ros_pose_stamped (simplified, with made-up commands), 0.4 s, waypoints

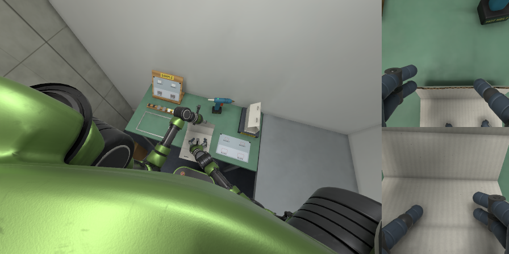R 387 59 20, 77 6 -63, 15 -98 10, 65, tips 0 -38 145, 12 44 147, -12 44 146. L 495 110 132, 45 4 -89, -2 -100 -6, 74, tips 0 46 145, 12 -45 147, -12 -45 147. Base. Camera 85 18 928, 39 13 -91, 32 -95 0
right_pose: {position: {x: 0.3872, y: 0.0589, z: 0.0202}, orientation: {x: 0.899, y: 0.090, z: 0.429, w: 0.011}}
right_gripper: {position: 0.0648}
right_thumb: {thumb_x: 0.0000, thumb_y: -0.0381, thumb_z: 0.1453}
right_index: {index_x: 0.0115, index_y: 0.0437, index_z: 0.1468}
right_middle: {middle_x: -0.0115, middle_y: 0.0440, middle_z: 0.1462}
left_pose: {position: {x: 0.4953, y: 0.1098, z: 0.1317}, orientation: {x: -0.973, y: 0.017, z: -0.230, w: 0.026}}
left_gripper: {position: 0.0735}
left_thumb: {thumb_x: 0.0000, thumb_y: 0.0459, thumb_z: 0.1449}
left_index: {index_x: 0.0115, index_y: -0.0445, index_z: 0.1468}
left_middle: {middle_x: -0.0115, middle_y: -0.0449, middle_z: 0.1467}
base: {forward: 0.0000, left: 0.0000, turn_left: 0.000}

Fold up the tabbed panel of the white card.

right_pose: {position: {x: 0.3845, y: 0.0568, z: 0.0106}, orientation: {x: 0.903, y: 0.088, z: 0.420, w: 0.012}}
right_gripper: {position: 0.0724}
right_thumb: {thumb_x: 0.0000, thumb_y: -0.0450, thumb_z: 0.1459}
right_index: {index_x: 0.0115, index_y: 0.0433, index_z: 0.1469}
right_middle: {middle_x: -0.0115, middle_y: 0.0438, middle_z: 0.1469}
left_pose: {position: {x: 0.4714, y: 0.1094, z: 0.1102}, orientation: {x: -0.966, y: 0.028, z: -0.253, w: 0.036}}
left_gripper: {position: 0.0737}
left_thumb: {thumb_x: 0.0000, thumb_y: 0.0467, thumb_z: 0.1453}
left_index: {index_x: 0.0115, index_y: -0.0450, index_z: 0.1470}
left_middle: {middle_x: -0.0115, middle_y: -0.0450, middle_z: 0.1470}
base: {forward: 0.0001, left: 0.0001, turn_left: 0.000}
